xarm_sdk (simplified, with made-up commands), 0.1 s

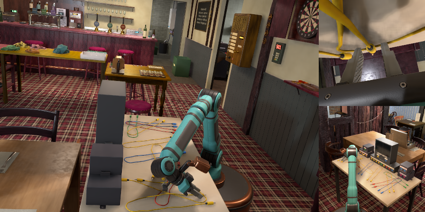R 486 608 16, -81 13 -58, -15 -99 0, 31. Camera 1056 1527 767, -32 -89 -32, -95 30 12
arm.set_servo_cartesian([486.0, 608.3, 16.3, -180.0, 54.6, -8.9])
arm.set_gripper_position(241)

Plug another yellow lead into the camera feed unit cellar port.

arm.set_servo_cartesian([485.5, 608.7, 16.9, -180.1, 54.6, -9.1])
arm.set_gripper_position(1)
